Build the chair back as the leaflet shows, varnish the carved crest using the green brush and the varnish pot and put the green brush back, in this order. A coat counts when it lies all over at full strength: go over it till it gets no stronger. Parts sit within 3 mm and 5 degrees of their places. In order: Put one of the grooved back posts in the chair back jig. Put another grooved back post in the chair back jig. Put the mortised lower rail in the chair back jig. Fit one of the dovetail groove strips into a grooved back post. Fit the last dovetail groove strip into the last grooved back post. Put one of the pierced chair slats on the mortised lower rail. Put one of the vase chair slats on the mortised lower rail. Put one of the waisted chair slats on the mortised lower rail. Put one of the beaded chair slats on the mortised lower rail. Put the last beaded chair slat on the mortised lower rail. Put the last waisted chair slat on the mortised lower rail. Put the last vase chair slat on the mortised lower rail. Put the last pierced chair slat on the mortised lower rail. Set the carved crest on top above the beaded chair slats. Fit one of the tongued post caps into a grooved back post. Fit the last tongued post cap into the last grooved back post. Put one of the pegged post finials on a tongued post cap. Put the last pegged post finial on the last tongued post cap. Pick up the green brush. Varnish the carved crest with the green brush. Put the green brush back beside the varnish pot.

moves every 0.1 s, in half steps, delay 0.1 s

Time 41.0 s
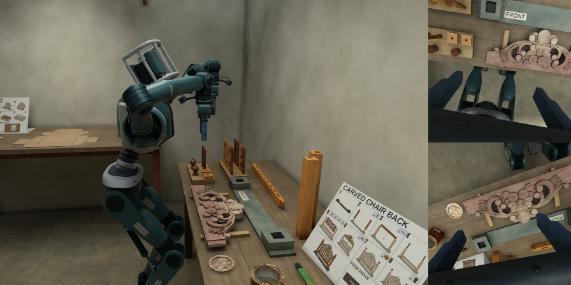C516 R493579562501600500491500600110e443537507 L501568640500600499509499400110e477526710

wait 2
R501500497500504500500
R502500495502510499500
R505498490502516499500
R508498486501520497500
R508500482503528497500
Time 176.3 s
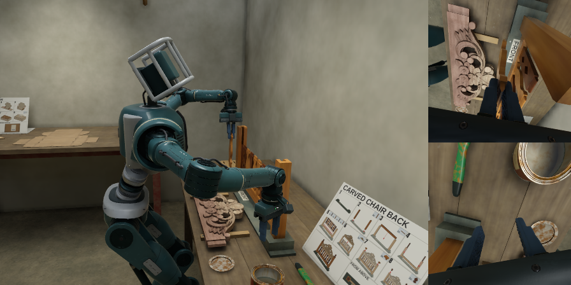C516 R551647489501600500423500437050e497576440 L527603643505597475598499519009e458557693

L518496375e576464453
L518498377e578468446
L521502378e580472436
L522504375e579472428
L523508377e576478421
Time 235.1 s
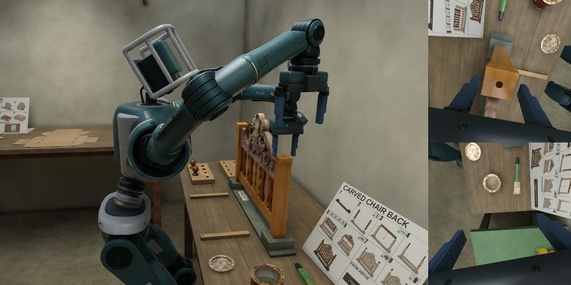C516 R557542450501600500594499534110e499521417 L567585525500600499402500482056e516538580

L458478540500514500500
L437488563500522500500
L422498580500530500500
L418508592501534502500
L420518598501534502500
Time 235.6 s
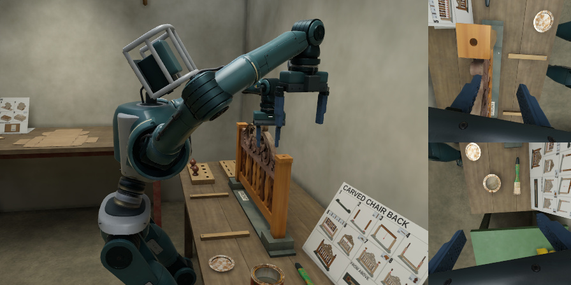C516 R557542450501600500594499534110e499521417 L551582540501600499400501501056e511532600

L424526603501532502500
L430532607501530502500
L436536606501528502500
L441540607501528502500
L443544608501528502500
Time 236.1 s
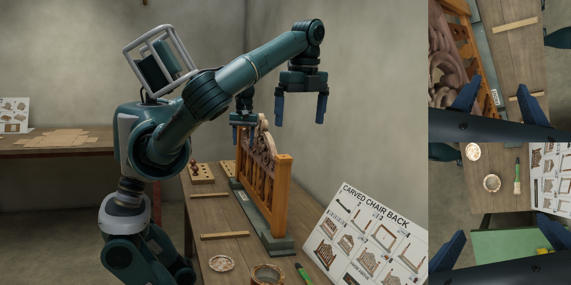C516 R557542450501600501594499534110e499521417 L532590568501600499404502529056e496537631

L447546611501526502500
L449548610501524502500
L449550610501524502500e394550565
L452548607501524502500
L452548609503524501500
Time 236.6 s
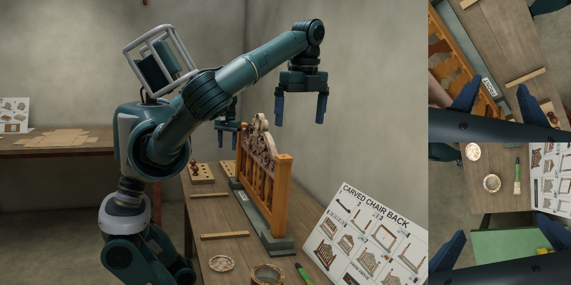C516 R557541450501600501594499534110e499521416 L518603597501600499414501551056e471551653

L452550609503524501500
L454550608500524500500
L455550610500526500500
L455550610503526501500
L455550610503524501500
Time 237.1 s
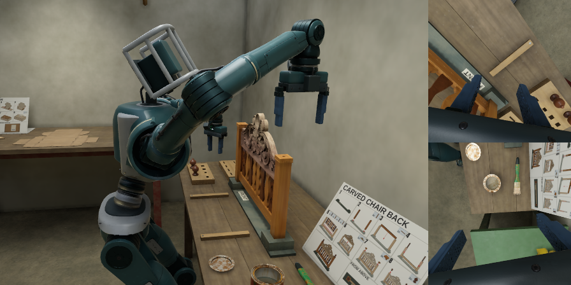C516 R557541450501600501594499534110e499521416 L504616627500600499428501570056e439565659

L457550609502526499500e415530481
L459550608502526499500e433528481
L459550608500526500500
L459552608500528500500
L459552608503530501500
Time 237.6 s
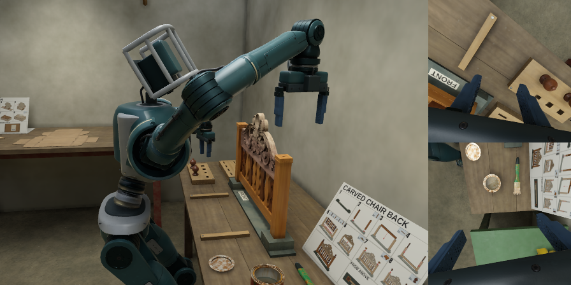C516 R557542450501600500594499534110e499521416 L492630656500600499447501585056e418573655

L459554610503532501500e482508492
L461556610502534499500
L465558604502532499500
L468560590502528499500
L479552568502520499500
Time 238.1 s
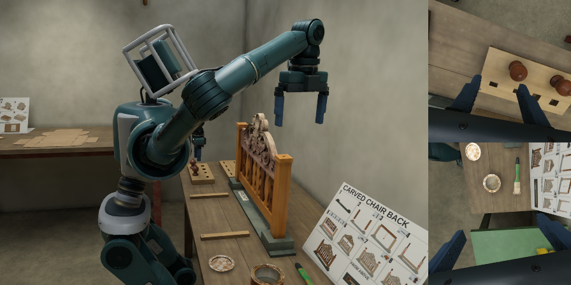C516 R557541450501600500594499534110e499521416 L480646685499600500473500596056e414573653

L490542540502512499500
L498526518
hold
hold
hold
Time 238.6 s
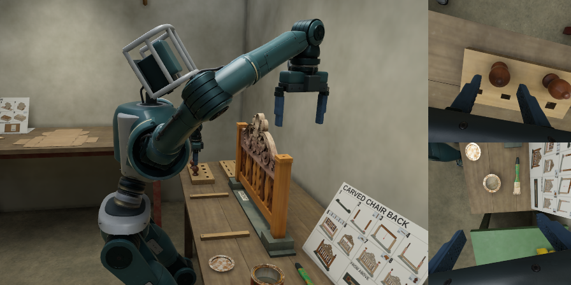C516 R557542450501600500594499534110e499521416 L477654692500600500481500598056e419572655

hold
L500512500
L500526500
L502540499
L502548499
L500542500500502500500
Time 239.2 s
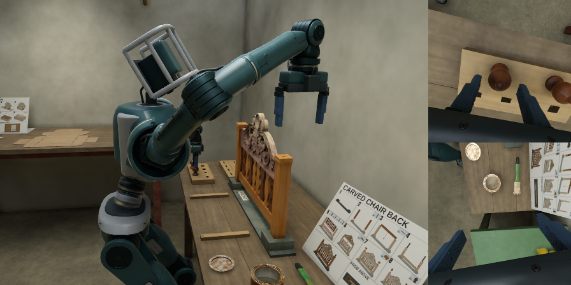C516 R557542450501600500594499534110e499521416 L478659693500600500481500598056e421572656

L501530502500502500460
L500516500500500500460
L500506500500500500460
L500500500499500498460
L500500500499500498490
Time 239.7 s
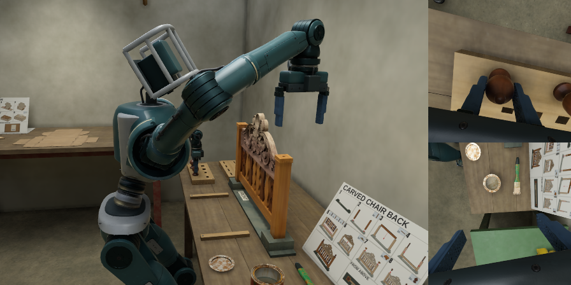C516 R557542450501600500594499534110e499521417 L478666693499600500482500598038e425571657

L500500500500500500490
L500500500500500500490
hold
L500498500
L500486500
L502468499e486492497
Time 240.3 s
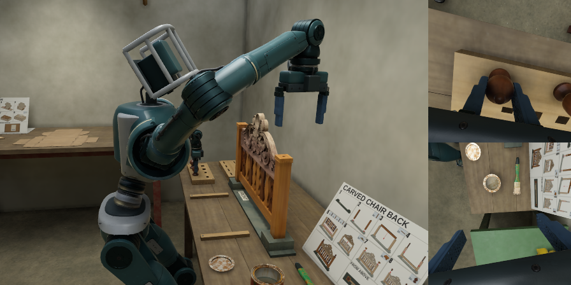C516 R557542450501600500594499534110e499521416 L478666693500600500482500598037e425571657

L504444499500496500500e477492496
L509422495501492502500
L521402488501482502500
L537388479500468500500
L546388474500458500500
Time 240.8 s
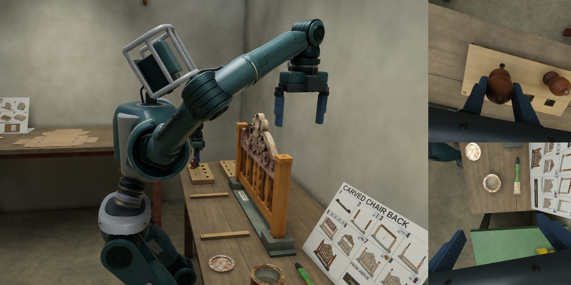C516 R557542450501600500594499534110e499521416 L480648691500600501475499597037e419570655

L555388470500454500500
L560390466498452501500
L563392465498452501500
L563396465498452501500
L565396464500452500500
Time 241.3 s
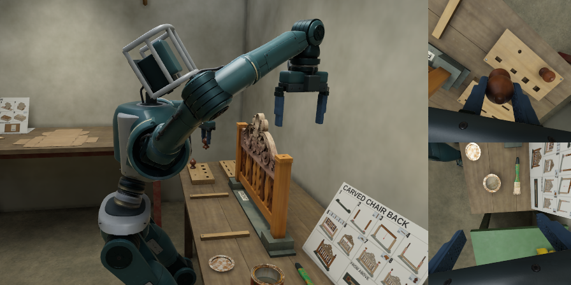C516 R557542450501600500594499534110e499521416 L495618683500600500437500578037e425568657

L565398464500452500500
L567398463500452500500
L569398462500450500500e584466500
L572402463500448500500e586454494
L581412464500442500500e591448486
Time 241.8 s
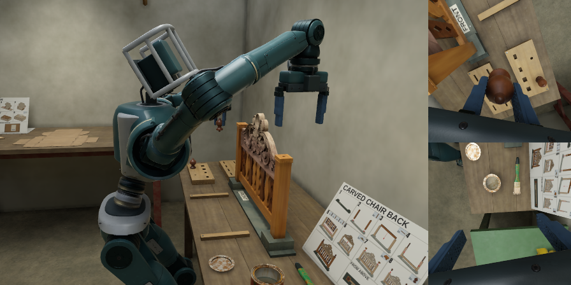C516 R557542450501600500594499534110e499521416 L513590673500600500409500542037e445562659

L587430464500440500500e590446478
L589458470500442500500
L583484476500448500500
L561504485500464500500
L536514493502480499500
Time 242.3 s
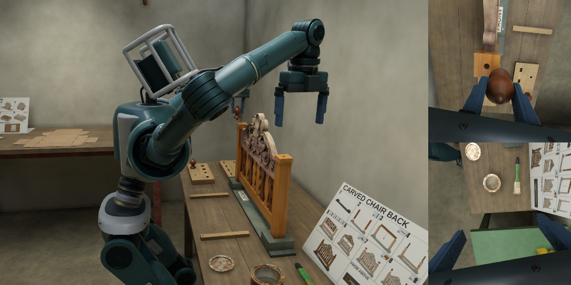C516 R557542450501600500594499534110e499521416 L536574665500600499400500490037e469550653

L514512499
hold
hold
hold
L498506501
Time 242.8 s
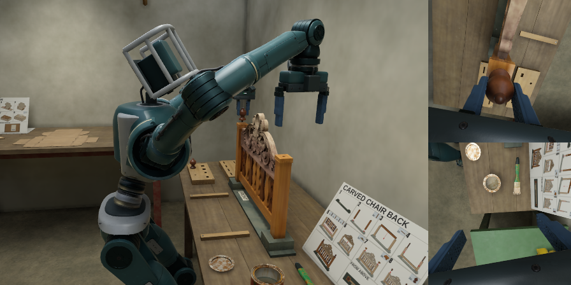C516 R557542450501600500594499534110e499521416 L541576664500600500402500481037e472550652

L498510501
L498514501
L500516500
L500516500
L500514500
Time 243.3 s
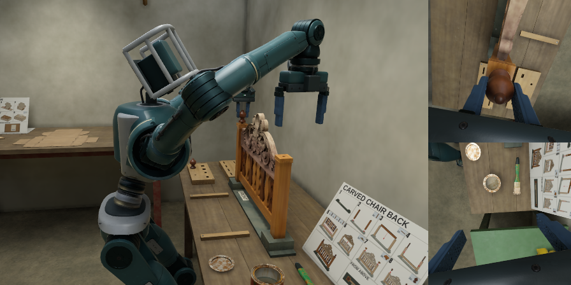C516 R557542450501600500594499534110e499521417 L540580664500600500402500481037e471551653

L500510500
hold
hold
L500500500500500500517
hold
hold
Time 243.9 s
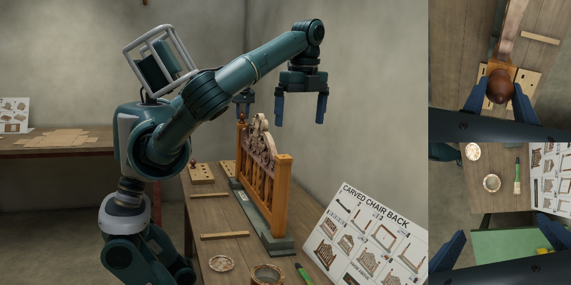C516 R557542450501600500594499534110e499521417 L540581664500600500402500481037e471552653

hold
hold
hold
L501492502
L501478502
L500458500
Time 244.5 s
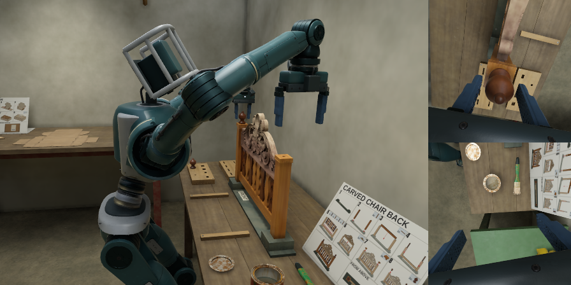C516 R557542450501600500594499534110e499521416 L540581664500600500402500481054e471552653

L499440498e509464486
L495442504500500500503e505456485
L489462517502500499500e495464491
L476490537504500500500
L457516560509500501500
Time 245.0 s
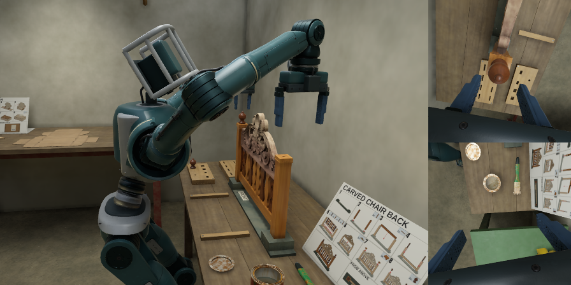C516 R557542450501600500594499534110e499521417 L539568666500600500402500481057e472543650

L441542575511500502500
L431560576511500502500
L425574572511500502500
L424582564511500502500
L426586559511500502500
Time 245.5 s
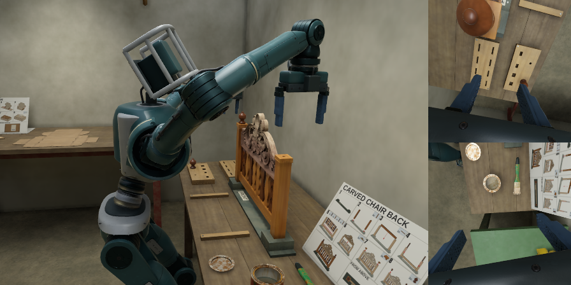C516 R557542450501600500594499534110e499521417 L523580684499600510402501481057e457552657

L426588559510500503500
L426588557510500503500
L427588556509500501500
L427588556509500501500
L427588556509500501500
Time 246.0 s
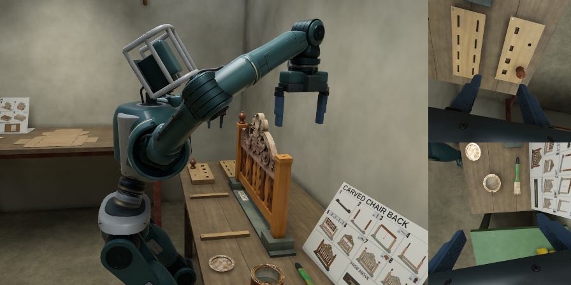C516 R557542450501600500594499534110e499521417 L503604699497598519402500481057e437565659

L427590556510500503500
L429590555510500503500
L431594555509500501500e464518490
L434594551511500500500e471518492
L441596547511500500500e483510496
